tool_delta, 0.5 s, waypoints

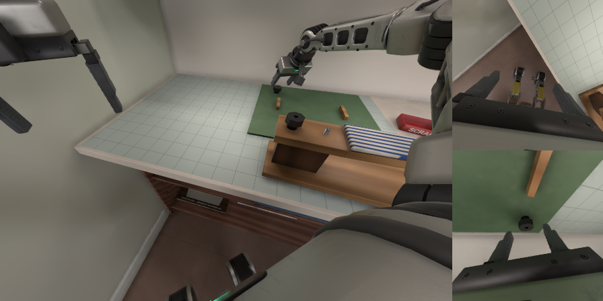R 235 263 655, -10 82 56, -98 0 -18, 62. L -235 125 199, 0 100 0, 90 0 43, 110. Base. Camera 329, 0 72 69, 100 0 0

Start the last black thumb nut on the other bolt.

R501498544501499501500 L500500500 B500500500
